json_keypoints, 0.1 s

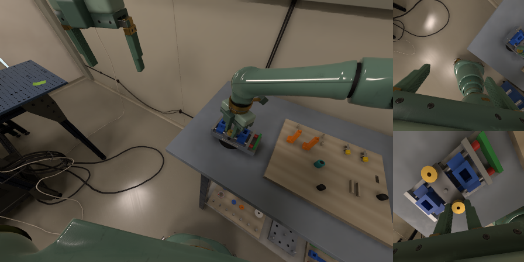R 513 -51 91, 0 1 -100, -73 -68 0, 25. L 444 259 358, 0 0 -100, 0 -100 0, 110. Base. Camera 162 15 514, 61 12 -78, 19 -98 0
{"right": {"points": [513.7, -51.2, 210.6, 529.5, -35.4, 90.6, 496.8, -65.7, 90.6]}, "left": {"points": [443.4, 259.0, 477.8, 443.6, 194.0, 357.8, 443.7, 324.0, 357.8]}, "base": [0.0, 0.0, 0.000]}

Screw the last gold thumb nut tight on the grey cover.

{"right": {"points": [513.0, -51.4, 211.1, 521.7, -46.2, 91.1, 503.5, -55.2, 91.2]}, "left": {"points": [443.5, 258.7, 477.8, 443.8, 193.7, 357.8, 443.8, 323.7, 357.8]}, "base": [0.0, -0.1, 0.000]}
